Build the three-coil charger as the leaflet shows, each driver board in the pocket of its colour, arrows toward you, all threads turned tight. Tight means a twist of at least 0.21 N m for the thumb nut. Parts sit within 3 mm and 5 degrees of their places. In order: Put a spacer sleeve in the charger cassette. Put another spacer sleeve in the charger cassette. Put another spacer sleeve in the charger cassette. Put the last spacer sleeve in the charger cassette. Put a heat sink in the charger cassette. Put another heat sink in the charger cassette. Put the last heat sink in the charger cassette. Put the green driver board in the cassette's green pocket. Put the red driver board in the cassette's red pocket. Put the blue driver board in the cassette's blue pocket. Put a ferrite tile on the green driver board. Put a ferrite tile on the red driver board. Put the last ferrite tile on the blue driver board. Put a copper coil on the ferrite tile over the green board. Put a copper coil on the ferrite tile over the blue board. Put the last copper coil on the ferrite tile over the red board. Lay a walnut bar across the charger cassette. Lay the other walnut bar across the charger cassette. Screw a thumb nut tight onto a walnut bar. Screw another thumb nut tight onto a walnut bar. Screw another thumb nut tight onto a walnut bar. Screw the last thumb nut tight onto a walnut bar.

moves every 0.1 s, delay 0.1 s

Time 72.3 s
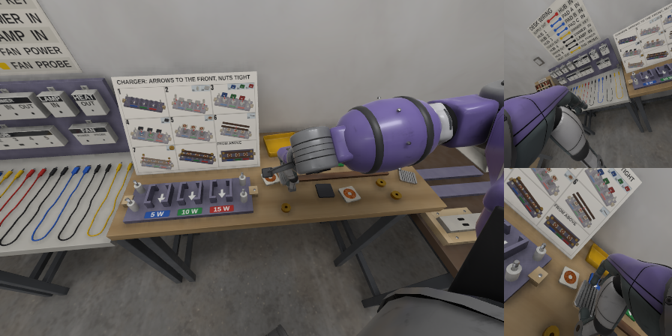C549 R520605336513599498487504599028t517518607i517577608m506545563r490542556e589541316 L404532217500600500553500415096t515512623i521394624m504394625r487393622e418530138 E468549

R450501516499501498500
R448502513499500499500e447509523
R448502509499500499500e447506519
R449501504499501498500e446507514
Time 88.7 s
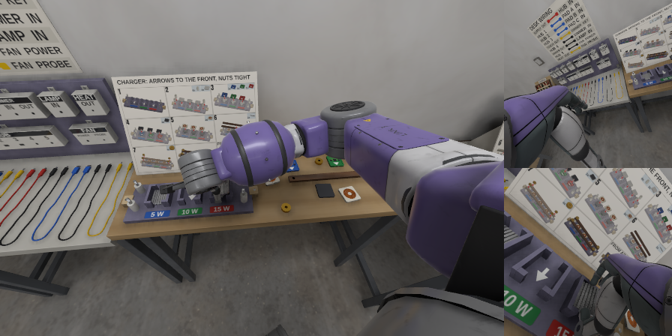C549 R477617333511599500490501599028t517518608i517577608m506545564r489544556e547558326 L404532218500600500553500415096t515512623i521394624m504394625r487393622e418530138 E468549

R500505500
R500505500e499499501
R500505500
R500504500
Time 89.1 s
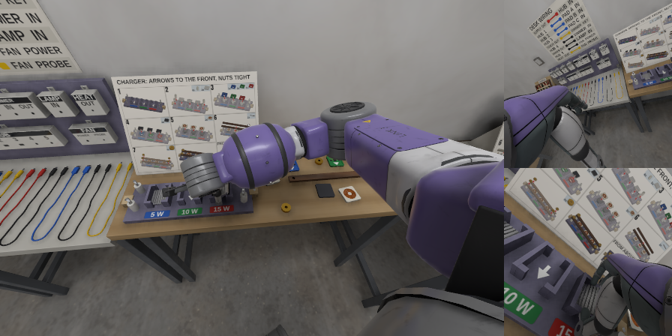C549 R477619333511599500490502599028t517518608i517577608m506545564r489544556e547557326 L404532217500600500553500415096t515512623i521394624m504394625r487393622e417530138 E468549

R500505500501500500500
R501505500
R501505500500500501500
R500505500
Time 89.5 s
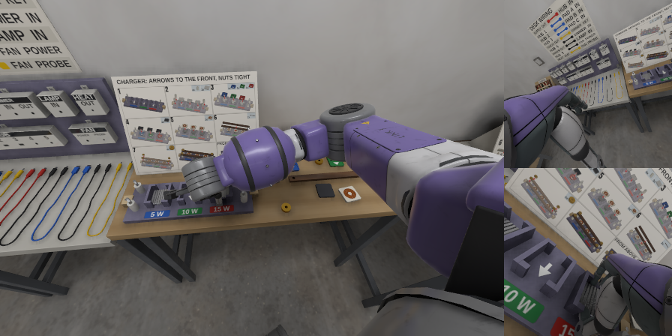C549 R477621332510599500490501599028t517518608i517577608m506545564r489544556e547559326 L404532217500600500553500415096t515512623i521394624m504394625r487393622e417530138 E468549

R500505500
hold
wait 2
Rt500506498i501493498
R500501500t500501500i500499500
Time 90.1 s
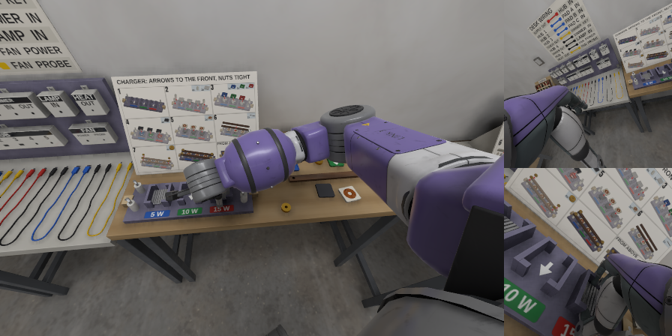C549 R477622333510600500490501599029t516518607i516577608m506545564r489544556e547559325 L404532217500600500553500415096t515512623i521394624m504394625r487393622e417530138 E468549

Rt500499500i500501500
Rt500498500i500502500
Rt500497502i500503502
Rt499496503i499503503
hold
R500498500m500499505r500498504
R500490500r500499505
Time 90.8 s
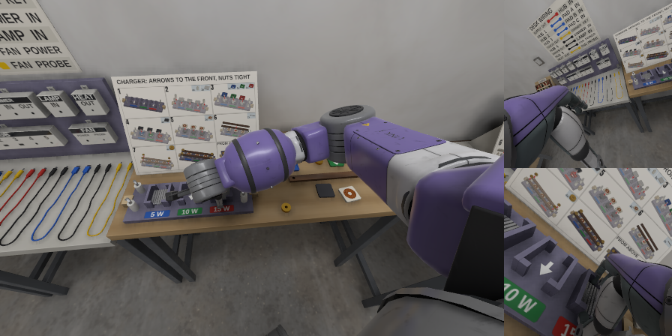C549 R477622332510600500490501599035t516513610i516581611m506545564r489543556e547559325 L404532217500600500553500415096t515512623i521394624m504394625r487393622e417530138 E468549

R501481500m500500506r500499505
R505475503t500500499m500500505r501499505
R512475507500499500500m500500504
R526482515500497500500m500499503r500499503e531482502
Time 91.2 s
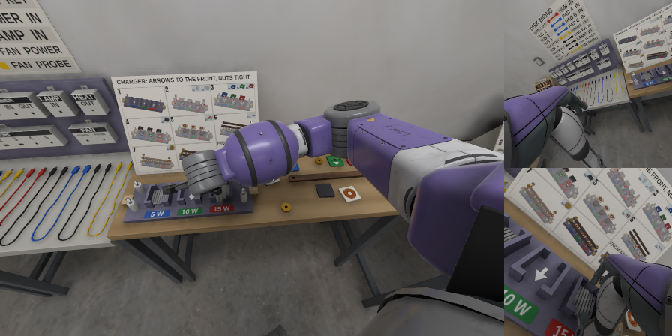C549 R479613333510600500489501599034t516513610i516581611m506544571r490541563e551555327 L404532217500600500553500415096t515512623i521394624m504394625r487393622e418530138 E468549

R539489523500495500500r500499502e547480498
R546496527500495500500m500500501e554482492
R547502528500495500500r500500501e553485487
R546504527500495500500m500500501e548485484
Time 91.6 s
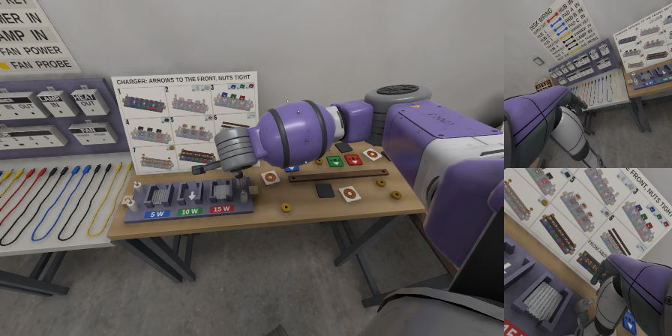C549 R496609344510600501483500598034t516513609i516581611m506543574r490540565e573547324 L404532217500600500553500415096t515512623i521394624m504394625r487393622e417530138 E468549

R547504527500496500500
R546503528500496501500
R545504527500495501500
R546503528501495500500
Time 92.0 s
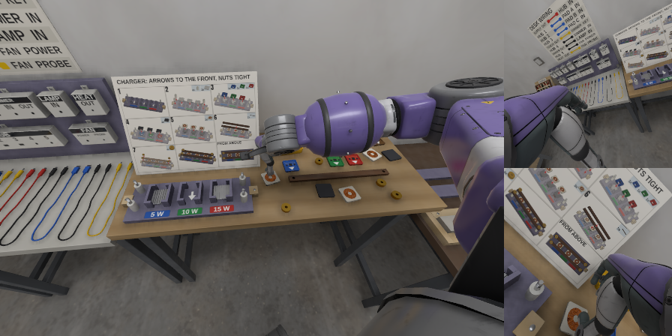C549 R516611356509600502476501597034t516513609i516581611m506543574r490540566e591541315 L404532217500600500553500415096t515512623i521394624m504394625r487393622e417530138 E468549

R546503528501496500500
R546504527500496500500
R546504527500495500500
R546504528500495500500
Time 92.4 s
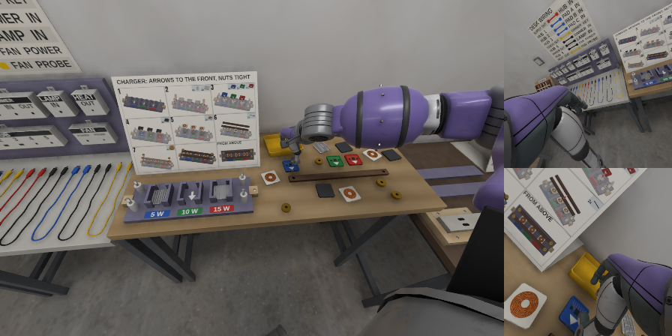C549 R537613368509600503469500595034t516513609i516581611m506543574r490540566e602536306 L404532217500600500553500415096t515512623i521394624m504394625r487393622e418530138 E468549

R545504527500496501500
R545505527501496501500
R545506527501495500500
R538509523500496500500
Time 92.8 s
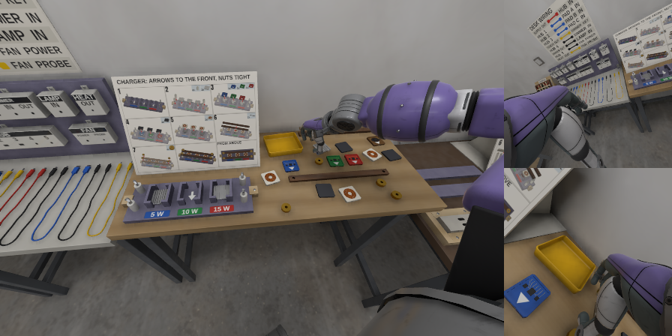C549 R557615380508600503462500593034t516513609i516581611m506543574r490540566e605535303 L404532217500600500553500415096t515512623i521394624m504394625r487393622e417530138 E468549

R529512518500497500500
R515508509
hold
R501500500
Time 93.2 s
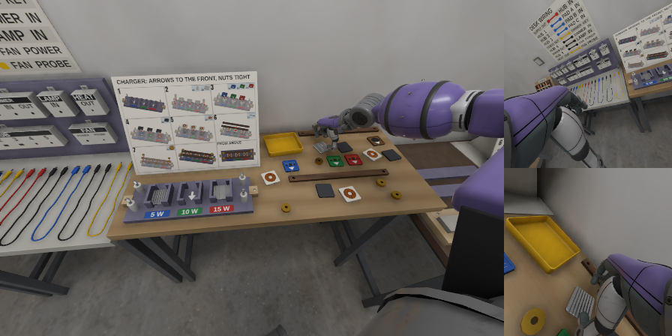C549 R567618386507600504459500591034t516513609i516581611m506543574r490540566e604536304 L404532217500600500553500415096t515512623i521394624m504394625r487393622e417530138 E468549

hold
hold
R499508500
R498515500500499499500
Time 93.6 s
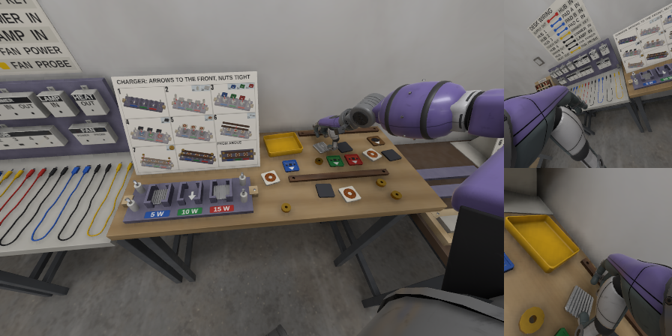C549 R567619387508600504459500591034t516513609i516581611m506543574r490540566e603537304 L404532217500600500553500415096t515512623i521394624m504394625r487393622e417530138 E468549

R498516500
R500513500t500504498i500497497
R501509500t501506497i501495496
R499505500i501495498
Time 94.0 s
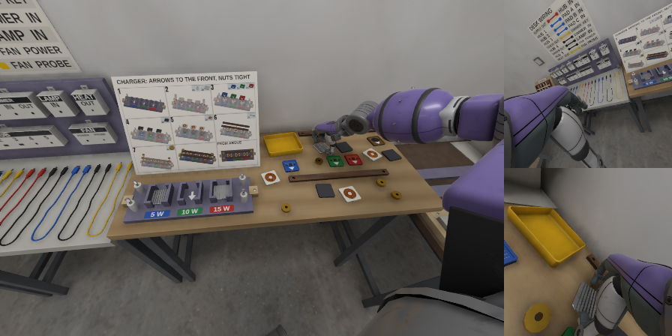C549 R567625387509600504458500591031t516515608i516579609m506543574r490540566e602539306 L404532217500600500553500415096t515512623i521394624m504394625r487393622e417530138 E468549

R500503500i501496499
Rt500502499i500497499
Rt500504499i500496499m500500498r500500498
Rm500500497r500500497
Rm500500497
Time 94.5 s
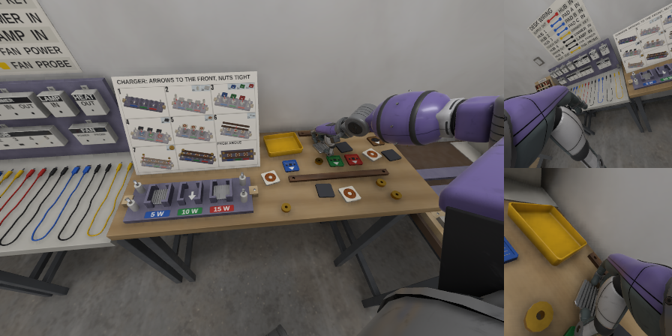C549 R567626387508600504458500591028t516518607i516577607m506543573r490541564e601539306 L404532217500600500553500415096t515512623i521394624m504394625r487393622e417530138 E468549

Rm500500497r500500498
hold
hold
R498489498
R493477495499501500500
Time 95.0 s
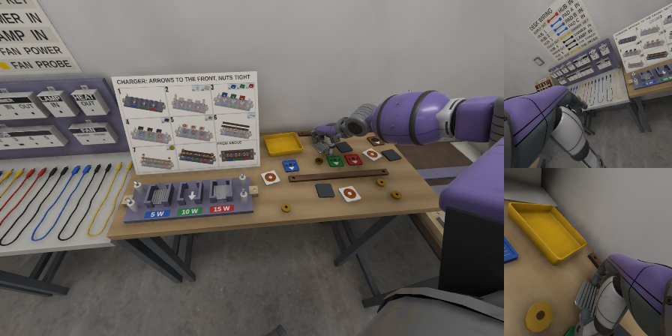C549 R566624386508600504458500591027t516518607i516577608m506543570r490540562e602538306 L404532217500600500553500415096t515512623i521394624m504394625r487393622e417530138 E468549

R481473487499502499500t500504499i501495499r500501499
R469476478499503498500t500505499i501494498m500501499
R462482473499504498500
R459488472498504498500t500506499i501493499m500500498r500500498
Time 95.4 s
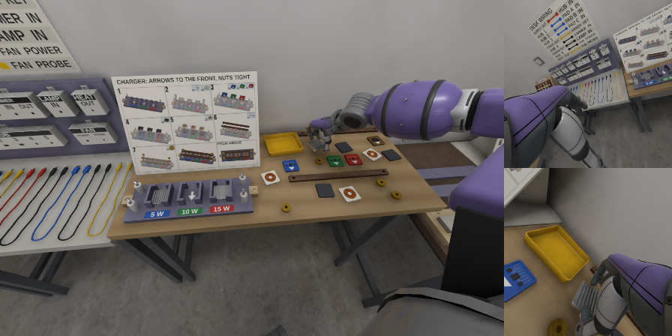C549 R555614378511599502462502593022t516522606i517573606m506544569r490541561e605535303 L404532217500600500553500415096t515512623i521394624m504394625r487393622e417530138 E468549

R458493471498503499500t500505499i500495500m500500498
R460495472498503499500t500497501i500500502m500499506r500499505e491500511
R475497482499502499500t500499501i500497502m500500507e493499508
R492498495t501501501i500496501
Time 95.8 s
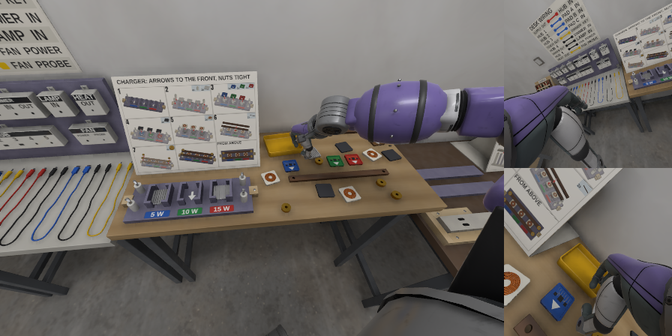C549 R539611367513599500466504594019t516523606i517570608m506543573r490540564e602535306 L404532217500600500553500415096t515512623i521394624m504394625r487393622e418530138 E468549

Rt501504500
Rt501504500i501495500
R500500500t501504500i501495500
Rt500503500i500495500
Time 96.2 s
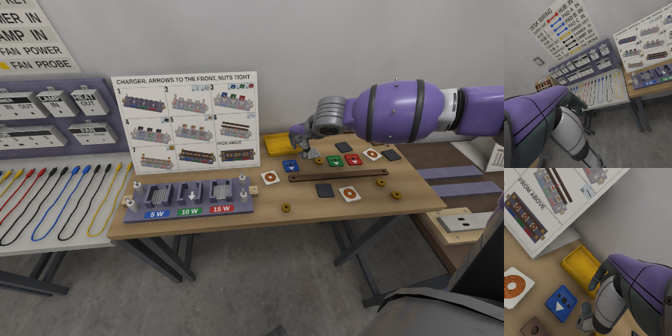C549 R539611367513599500466505594011t517527607i518563608m506544574r490540566e602535306 L404532217500600500553500415096t515512623i521394624m504394625r487393622e417530138 E468549

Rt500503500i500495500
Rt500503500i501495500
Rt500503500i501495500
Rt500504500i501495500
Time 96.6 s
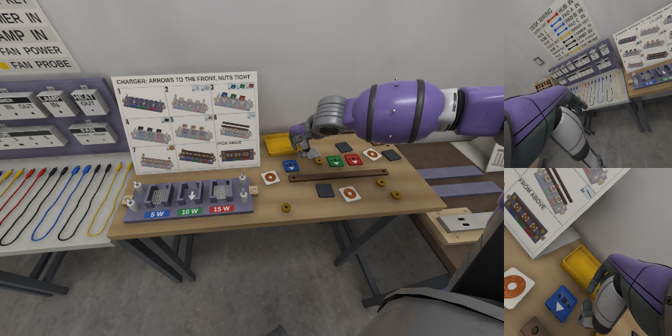C549 R539611367513599500466505594004t518532607i519557608m506544574r490540566e602535306 L404532217500600500553500415096t515512623i521394624m504394625r487393622e417530138 E468549

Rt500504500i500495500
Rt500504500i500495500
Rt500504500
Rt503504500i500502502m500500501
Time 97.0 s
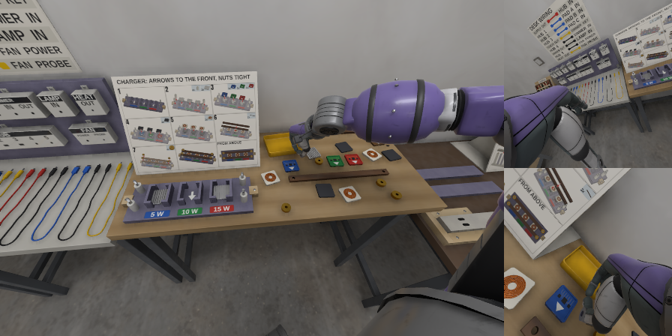C549 R539611367513599500466505594000t518536607i519551608m506544574r490540566e602535306 L404532217500600500553500415096t515512623i521394624m504394625r487393622e417530138 E468549

Rt523513501i497521510m499502517r500499507
Rt540527494i498558509m497527544r499508534
Rt541541482i505575494m495579543r495549553
Rt522548471i508560483m497604506r493594530
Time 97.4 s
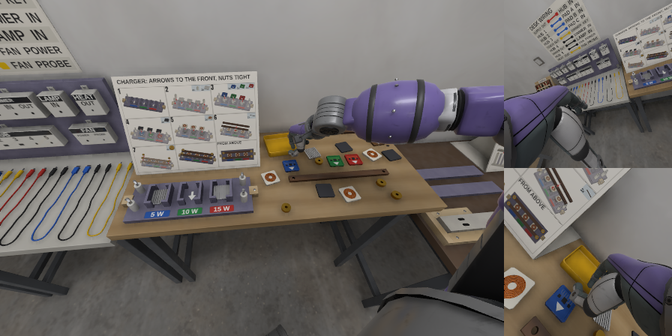C549 R539611367513599500466505594014t558562603i517608619m503574622r489551604e602535306 L404532217500600500553500415096t515512623i521394624m504394625r487393622e417530138 E468549

Rt499542471i508531483m501578482r494593494
Rt489526480i505514488
Rt494509492i503505495m502506495r499518485
Rt497497505i502495505m501476516r500495504
